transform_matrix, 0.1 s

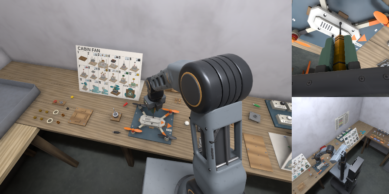R 424 193 126, 0 0 -100, 60 -80 0, 17. Base. Head 8 52. Camera 14 177 748, 61 9 -79, 14 -99 0
matrix: 0.796 0.605 -0.004 0.424 0.605 -0.796 0.003 0.193 -0.002 -0.004 -1.000 0.126; gripper: 0.017
base: 0.000 0.000 0.000
head: 0.141 0.908

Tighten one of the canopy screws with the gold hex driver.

matrix: 0.676 0.737 0.000 0.424 0.737 -0.676 0.002 0.193 0.002 -0.002 -1.000 0.122; gripper: 0.000
